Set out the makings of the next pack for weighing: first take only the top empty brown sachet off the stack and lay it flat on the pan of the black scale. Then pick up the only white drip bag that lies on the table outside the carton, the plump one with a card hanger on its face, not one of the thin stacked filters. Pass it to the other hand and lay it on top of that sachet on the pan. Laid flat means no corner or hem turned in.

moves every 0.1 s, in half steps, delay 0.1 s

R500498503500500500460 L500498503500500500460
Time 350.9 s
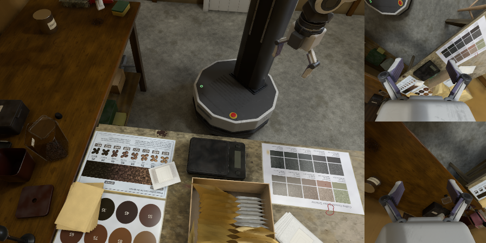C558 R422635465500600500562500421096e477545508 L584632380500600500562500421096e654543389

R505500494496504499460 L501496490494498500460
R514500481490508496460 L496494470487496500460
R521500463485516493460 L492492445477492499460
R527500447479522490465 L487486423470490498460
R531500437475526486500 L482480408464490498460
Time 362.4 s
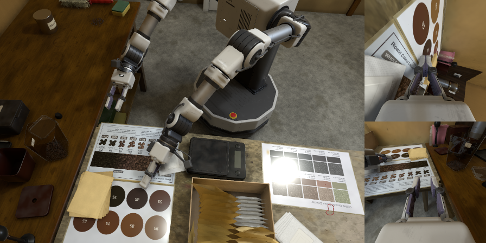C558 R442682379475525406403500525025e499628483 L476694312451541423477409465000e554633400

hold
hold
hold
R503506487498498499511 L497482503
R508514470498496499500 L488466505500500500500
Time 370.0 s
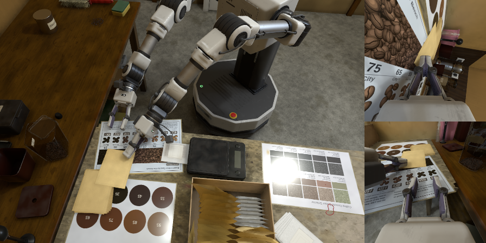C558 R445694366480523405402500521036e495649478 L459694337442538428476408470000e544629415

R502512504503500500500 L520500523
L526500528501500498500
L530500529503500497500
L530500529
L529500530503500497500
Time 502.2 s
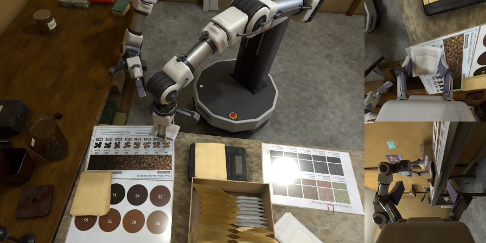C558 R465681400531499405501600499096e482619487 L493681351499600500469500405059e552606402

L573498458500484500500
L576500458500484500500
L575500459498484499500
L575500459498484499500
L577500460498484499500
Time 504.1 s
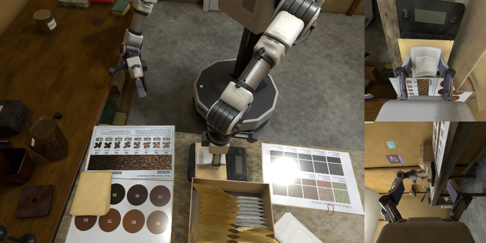C558 R465681400531499405500600499096e482620487 L530681329500600499497499400059e576596387

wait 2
L499510504
L499522504
L500524503
L500518503500500500513
L500510503
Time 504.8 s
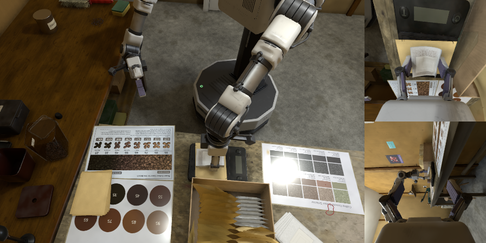C558 R465681400531499405501600499096e482620487 L529685329500600499497499400059e575598386

L500504503500500500522
L502500504
L502500504499500502509
hold
L500498503500500500500
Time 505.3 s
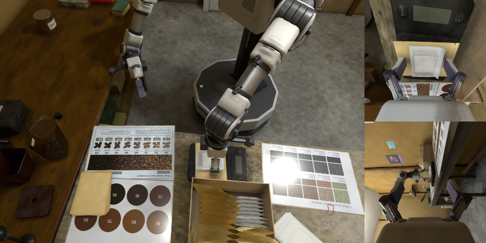C558 R465681400531499405500600499096e482620487 L529687329500600499497499400092e575599386

hold
L500496503
L502482504
L502464504
L495448506
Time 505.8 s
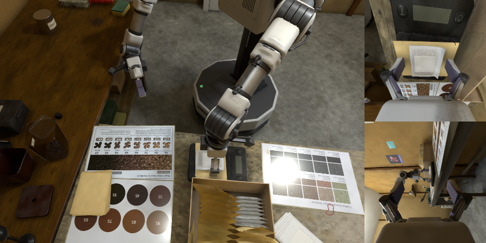C558 R465681400531499405501600499096e482620487 L529687329500600500497500400092e575599386

L488440511
L477436517
L472440520
L473452519
L481468513
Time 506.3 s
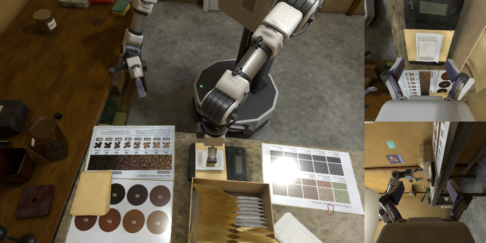C558 R465681400531499405501600499096e482620487 L525672332499600499497499400092e574593390

L492482506
hold
hold
hold
L483504514494500500460
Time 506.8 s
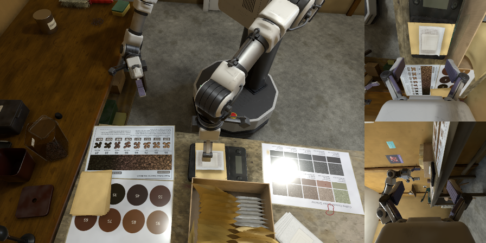C558 R465681400531499405500600499096e482620487 L522668333500600500497499400092e572592392

L462514525486500501460
L438522539479502500460
L423526547475502502460
L413530552470502504460
L412530553469502502464
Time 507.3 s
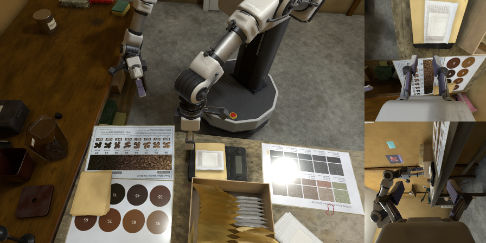C558 R465681400531499405501600499096e482620488 L508673340499599484496484401024e564590399

L412532553469504502500
L416536552472504502500
L427540545479502503500
L436546537485502503500
L452550528492502503500
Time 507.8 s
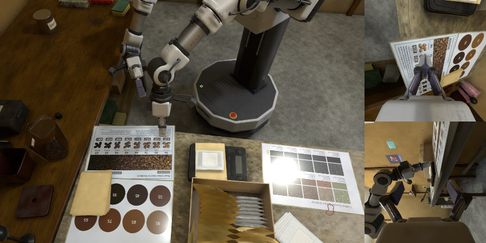C558 R465681401531499405501600499096e482620487 L487683352498592461494461408000e547596414

L466550521
L481540513
L492528503
L499514492499502502500
L500504482497504500500
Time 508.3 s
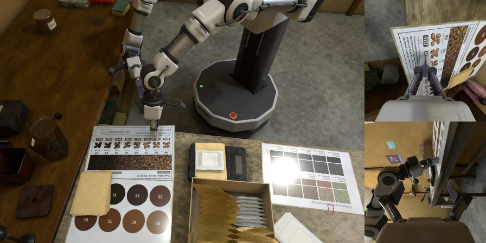C558 R465681401531499405501600499096e482619487 L480693355497591459494459409000e541607416

L498504475497506500500
L499504473497506500500
L499504473497506500500
L499504473497506500500
L499504473497506500500
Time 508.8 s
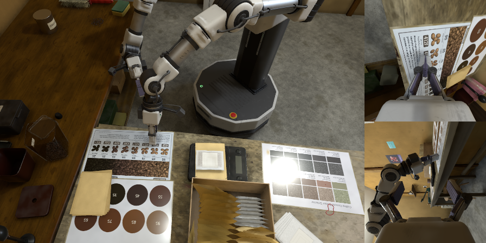C558 R465681401531499405501600499096e482620487 L479693349495590457489457411000e541610413

L498504475499506502500
L500504484499504502500
hold
hold
hold
hold
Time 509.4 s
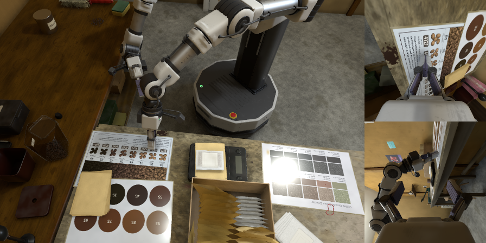C558 R465681401531498405501600499096e482620487 L478693345492590456486455412000e542613411

L504486498
L502472494497500500500
L499472473489506504500
L499482452482512506500
L500492436475516507500
L498498429471518509500
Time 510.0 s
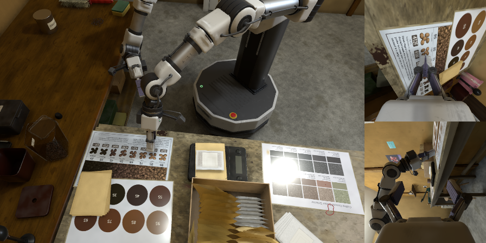C558 R465681401531498405501600499096e482619487 L478689339489586451484450415000e543612409

L496500428471518509500
L496498428471516509500
L496496431471516509500
L498500438472516508500
L498506453478512507500
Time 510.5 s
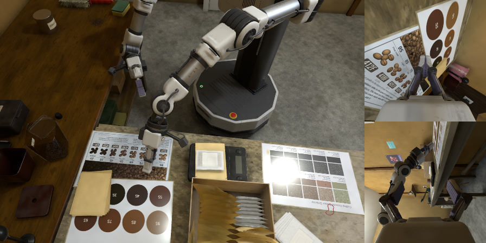C558 R465681400531499405500600499096e482619487 L476689321475571434477430433000e547619403

L499512470485508505500
L500518487
L503516497496502502500
L500510497495502503500
L497502492490502505500
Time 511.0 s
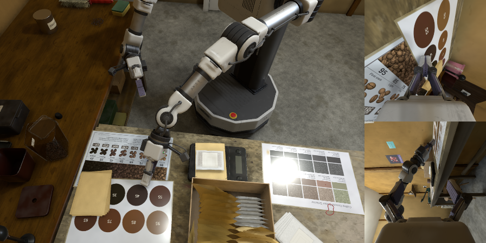C558 R465681400531499405500600499096e482619487 L476693313468563429475422443000e548627399

L493502486488504505500
L493502483488504505500
L493502483488504505500
L493502483489504506500
L493502486489504506500
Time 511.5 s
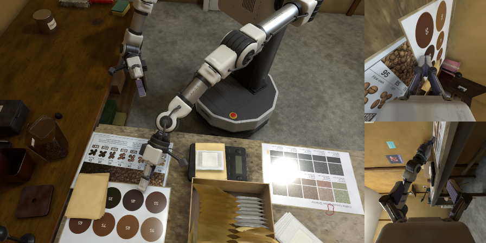C558 R465681400531499405500600499096e482620487 L473693308464554424477416451000e548634399

L496502489490504505500
L501502496
L504502501496500502500
hold
L505502507500500500500
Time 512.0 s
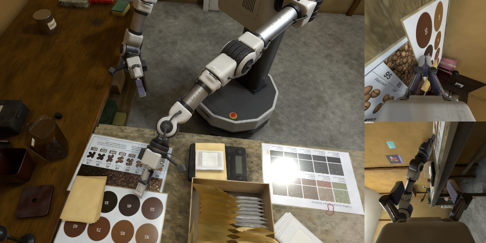C558 R465681400531499405500600499096e482620487 L472693305460548422478412457000e549642398

hold
hold
hold
L508484509
L509466513
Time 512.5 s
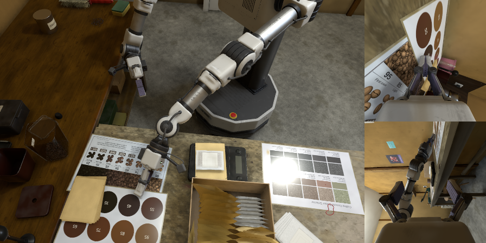C558 R465681400531499405500600499096e482620487 L471693305460548422478412457000e549643398

L511450533507496498500
L513444559514492493500
L516442577519490490500
L518444587523488488540
L518450592525488490540
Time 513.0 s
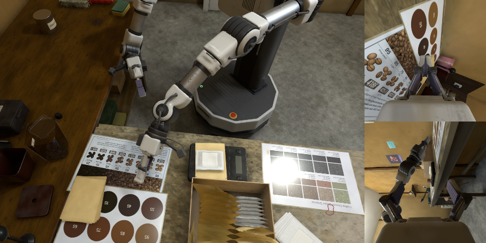C558 R465681400531498405501600499096e482619487 L473683314465555424478416450000e547619402

L518454595525488490540
L518460595522490490540
L518460598521490491540
L518466592521490491540
L516468585519490493520
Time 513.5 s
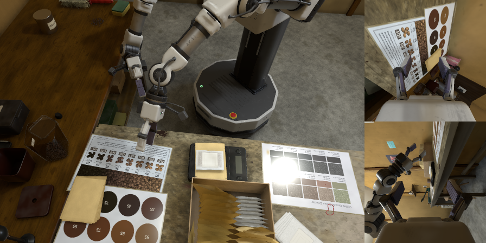C558 R465681400531498405501600499096e482620487 L477671337476570433478429433076e547596415

L512478566515494495500
L508484546511496496500
L505492525
L502496510504498498500
hold
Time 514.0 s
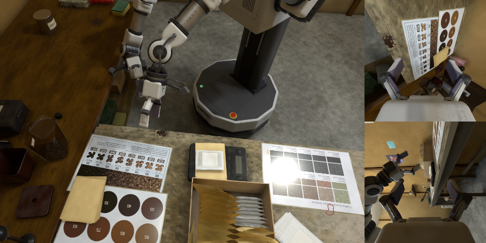C558 R465681401531498405501600499096e482620487 L479666352482578440479437425096e547586424

hold
hold
hold
hold
hold
